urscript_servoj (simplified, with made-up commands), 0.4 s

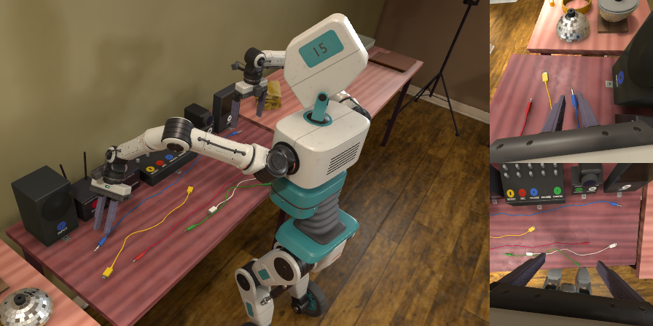R joints 112 8 -80 90 -68 102 -93, 371 26 298, 0 0 -100, 0 -100 0, 128. L joints -52 132 -1 74 109 -62 119, 386 667 74, -25 45 -86, 90 43 -3, 30. Torso joints 321. Base. Camera -583 1074 1180, 52 -59 -61, -68 -72 11
right: servoj([1.9549, 0.1366, -1.3928, 1.5719, -1.1812, 1.7861, -1.6291])
right: rq_move(0)
left: servoj([-0.8994, 2.3054, -0.0238, 1.3000, 1.9046, -1.0739, 2.0800])
left: rq_move(195)
set_torso([0.321])
set_base([0.000, 0.000, 0.0000])

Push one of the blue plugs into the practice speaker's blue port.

left: servoj([-0.9508, 2.3181, -0.0135, 1.2771, 1.9068, -1.0579, 2.1535])
